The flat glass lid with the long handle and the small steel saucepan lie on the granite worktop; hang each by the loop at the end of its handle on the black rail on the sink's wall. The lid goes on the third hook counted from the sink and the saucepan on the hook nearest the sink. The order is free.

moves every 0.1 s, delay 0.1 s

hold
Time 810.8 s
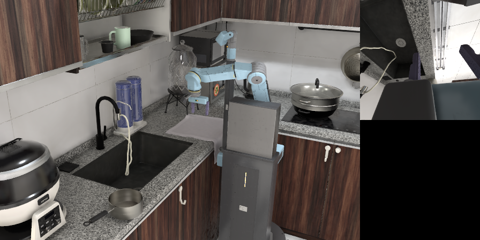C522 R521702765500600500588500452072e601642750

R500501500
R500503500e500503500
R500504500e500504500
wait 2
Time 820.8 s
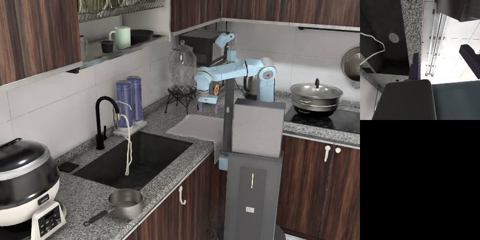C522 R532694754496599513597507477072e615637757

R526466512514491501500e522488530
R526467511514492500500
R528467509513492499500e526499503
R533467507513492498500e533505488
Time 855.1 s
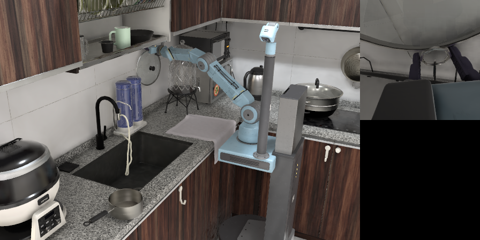C522 R451642934426488566434500425055e543649840

hold
R501502500
R507502496
R515502490
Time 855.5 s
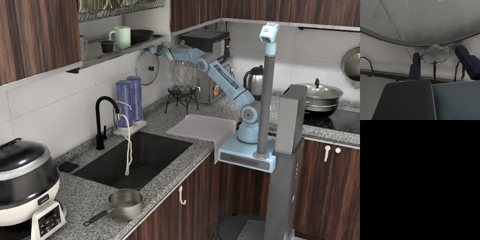C522 R451643934426488566434500425064e543648839

R525503481e517470478
R531505475
R534504471
R535503468500499500500
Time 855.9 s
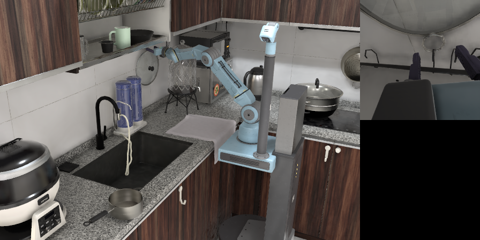C522 R461644926426487566434500425064e549637830

R537501465500498500500
R537498464500498501497
R536495462501497501500
R534493461501496501495
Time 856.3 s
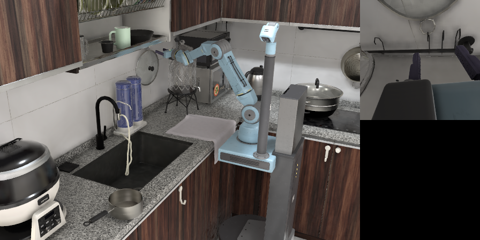C522 R477644911424486564436500424064e562623818

R534492461500495501500
R532492459499495502496
R523494455494494503500
R511497451489492503497
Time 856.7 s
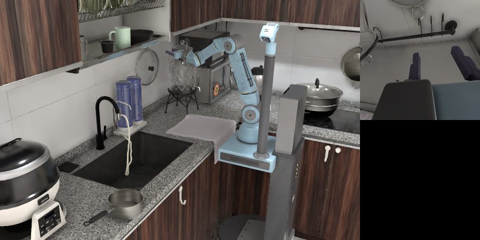C522 R491641894421484559441499419055e580614808

R491503453482491503500
R473508457476490502500
R464511459474491502500
R465511458474492501500
